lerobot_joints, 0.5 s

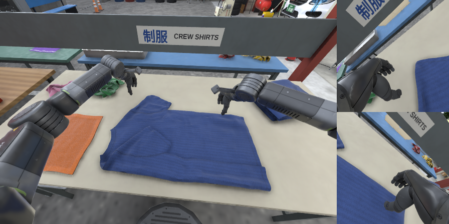R joints 85 47 -87 98 53 -65 59, 575 -207 898, 0 0 -100, 100 0 0, 57, tips 15 11 124, 21 83 125, 4 83 125, -12 83 122, -28 86 109. L joints 75 33 -65 61 53 -62 27, 692 269 888, 0 0 -100, -100 1 0, 57, tips 15 -11 124, 21 -83 125, 4 -83 125, -12 -84 121, -28 -86 109. Torso joints 266. Base. Head 5 44. Camera 107 13 1354, 67 6 -74, 9 -100 0
{"right_j1.pos": 85.3, "right_j2.pos": 47.0, "right_j3.pos": -87.5, "right_j4.pos": 98.2, "right_j5.pos": 52.7, "right_j6.pos": -65.5, "right_j7.pos": 59.0, "right_grip.pos": 59, "right_thumb_x.pos": 15.2, "right_thumb_y.pos": 10.7, "right_thumb_z.pos": 124.4, "right_index_x.pos": 20.7, "right_index_y.pos": 82.7, "right_index_z.pos": 125.1, "right_middle_x.pos": 3.7, "right_middle_y.pos": 82.8, "right_middle_z.pos": 125.2, "right_ring_x.pos": -12.2, "right_ring_y.pos": 83.2, "right_ring_z.pos": 121.8, "right_little_x.pos": -27.7, "right_little_y.pos": 85.8, "right_little_z.pos": 108.9, "left_j1.pos": 75.5, "left_j2.pos": 32.8, "left_j3.pos": -64.6, "left_j4.pos": 61.1, "left_j5.pos": 53.2, "left_j6.pos": -61.8, "left_j7.pos": 26.9, "left_grip.pos": 60, "left_thumb_x.pos": 15.2, "left_thumb_y.pos": -10.5, "left_thumb_z.pos": 124.1, "left_index_x.pos": 20.8, "left_index_y.pos": -83.2, "left_index_z.pos": 125.1, "left_middle_x.pos": 3.7, "left_middle_y.pos": -82.7, "left_middle_z.pos": 124.9, "left_ring_x.pos": -12.2, "left_ring_y.pos": -83.6, "left_ring_z.pos": 121.3, "left_little_x.pos": -27.9, "left_little_y.pos": -85.6, "left_little_z.pos": 109.2, "t1.pos": 265.6, "forward.pos": 0.0, "left.pos": 0.0, "turn_left.pos": 0.0, "pan.pos": 4.9, "tilt.pos": 43.9}

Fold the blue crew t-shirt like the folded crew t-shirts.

{"right_j1.pos": 85.5, "right_j2.pos": 46.1, "right_j3.pos": -87.6, "right_j4.pos": 98.3, "right_j5.pos": 52.4, "right_j6.pos": -66.3, "right_j7.pos": 59.6, "right_grip.pos": 60, "right_thumb_x.pos": 15.3, "right_thumb_y.pos": 10.9, "right_thumb_z.pos": 123.9, "right_index_x.pos": 20.8, "right_index_y.pos": 82.8, "right_index_z.pos": 125.1, "right_middle_x.pos": 3.8, "right_middle_y.pos": 82.7, "right_middle_z.pos": 125.2, "right_ring_x.pos": -12.6, "right_ring_y.pos": 82.5, "right_ring_z.pos": 121.5, "right_little_x.pos": -27.1, "right_little_y.pos": 85.2, "right_little_z.pos": 108.7, "left_j1.pos": 75.2, "left_j2.pos": 33.3, "left_j3.pos": -64.3, "left_j4.pos": 60.8, "left_j5.pos": 53.8, "left_j6.pos": -61.2, "left_j7.pos": 26.1, "left_grip.pos": 60, "left_thumb_x.pos": 15.1, "left_thumb_y.pos": -10.6, "left_thumb_z.pos": 124.1, "left_index_x.pos": 21.0, "left_index_y.pos": -83.4, "left_index_z.pos": 124.5, "left_middle_x.pos": 3.7, "left_middle_y.pos": -82.7, "left_middle_z.pos": 124.9, "left_ring_x.pos": -12.7, "left_ring_y.pos": -84.1, "left_ring_z.pos": 121.3, "left_little_x.pos": -27.8, "left_little_y.pos": -85.7, "left_little_z.pos": 109.2, "t1.pos": 265.6, "forward.pos": -1.1, "left.pos": -95.1, "turn_left.pos": 0.0, "pan.pos": 4.9, "tilt.pos": 43.9}
